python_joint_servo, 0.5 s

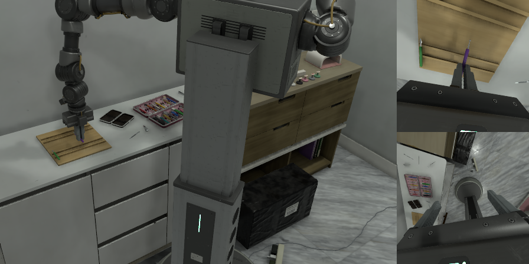R joints 140 -10 -132 102 -31 39 -156, 457 14 1272, 0 0 -100, 0 -100 0, 110. L joints -4 83 -105 95 19 -11 -28, -16 604 831, 0 0 -100, 89 -45 0, 6. Torso joints 925. Base. Camera -1187 -377 1828, 78 31 -54, 41 -91 6
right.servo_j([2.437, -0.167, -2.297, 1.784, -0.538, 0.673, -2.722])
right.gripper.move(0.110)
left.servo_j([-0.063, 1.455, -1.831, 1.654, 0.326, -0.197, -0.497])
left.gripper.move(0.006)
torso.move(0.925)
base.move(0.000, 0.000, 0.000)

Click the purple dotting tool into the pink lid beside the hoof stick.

left.servo_j([0.175, 1.479, -1.624, 1.777, -0.128, -0.298, -0.386])
left.gripper.move(0.000)
